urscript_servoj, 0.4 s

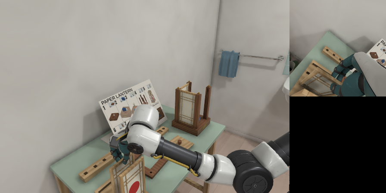R joints 43 -13 73 -30 -84 30, 633 -179 225, 0 0 -100, 87 -49 0, 10, tips 15 34 125, 24 59 126, 6 58 126, -10 40 66, -21 39 59. Torso joints 420. Base. Camera 430 318 714, 20 -88 -43, -98 -20 -4
servoj([0.7554, -0.2247, 1.2676, -0.5236, -1.4679, 0.5221])
rq_move(229)
set_thumb([0.015, 0.034, 0.125])
set_index([0.024, 0.059, 0.126])
set_middle([0.006, 0.058, 0.126])
set_ring([-0.010, 0.040, 0.066])
set_little([-0.021, 0.039, 0.059])
set_torso([0.420])
set_base([0.000, 0.000, 0.0000])

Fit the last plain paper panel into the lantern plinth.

rq_move(255)
set_thumb([0.016, 0.041, 0.123])
set_index([0.023, 0.054, 0.125])
set_middle([0.006, 0.052, 0.124])
set_ring([-0.010, 0.041, 0.066])
set_little([-0.022, 0.039, 0.060])
set_base([0.000, 0.000, 0.0002])
